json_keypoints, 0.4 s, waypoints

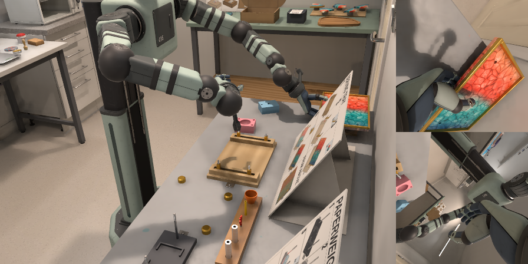R 439 -170 244, 26 95 -14, -96 27 1, 34, tips 13 16 104, 17 63 106, 3 62 105, -10 63 102. L 697 146 54, 100 3 -6, 6 0 100, 32, tips 13 -17 104, 18 -62 105, 3 -62 105, -11 -62 102. Base. Camera 778 -1192 700, -36 79 -49, 92 38 -7
{"right": {"points": [407.8, -284.2, 261.0, 465.1, -176.7, 243.8, 413.3, -162.5, 244.1], "thumb": [12.8, 16.4, 104.4], "index": [17.3, 62.9, 105.6], "middle": [3.2, 62.5, 105.3], "ring": [-10.1, 63.3, 102.0]}, "left": {"points": [577.2, 142.3, 61.5, 698.5, 145.6, 80.1, 695.3, 145.9, 28.2], "thumb": [12.6, -17.2, 104.1], "index": [17.6, -61.9, 104.9], "middle": [3.0, -61.8, 104.9], "ring": [-10.7, -61.8, 102.3]}, "base": [0.0, 0.0, 0.000]}

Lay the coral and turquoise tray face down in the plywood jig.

{"right": {"points": [407.5, -284.2, 261.0, 465.0, -176.8, 244.0, 412.9, -162.5, 244.2], "thumb": [12.9, 16.1, 104.5], "index": [17.3, 63.0, 105.6], "middle": [3.2, 63.1, 105.2], "ring": [-10.1, 63.4, 102.0]}, "left": {"points": [595.7, 143.0, 54.9, 716.3, 146.4, 77.7, 714.9, 146.6, 25.9], "thumb": [12.6, -17.3, 104.1], "index": [17.5, -62.0, 104.9], "middle": [3.0, -61.9, 104.9], "ring": [-10.9, -61.3, 102.3]}, "base": [-0.1, -0.1, 0.000]}
